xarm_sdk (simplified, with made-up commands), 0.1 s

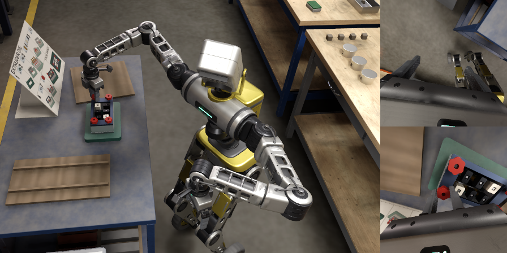R 279 -549 100, 0 0 -100, -5 100 0, 29. L 360 241 182, 1 0 -100, -32 -95 -1, 110. Base. Camera 909 744 1320, -49 -51 -71, -76 65 6
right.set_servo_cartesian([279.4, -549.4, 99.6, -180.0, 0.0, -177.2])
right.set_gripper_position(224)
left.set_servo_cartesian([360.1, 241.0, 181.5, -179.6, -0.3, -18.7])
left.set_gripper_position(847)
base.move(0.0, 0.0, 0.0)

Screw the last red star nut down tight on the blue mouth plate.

right.set_servo_cartesian([278.0, -549.1, 99.6, -180.0, 0.0, -207.7])
right.set_gripper_position(0)
left.set_servo_cartesian([360.0, 241.1, 181.7, -179.6, -0.3, -18.7])
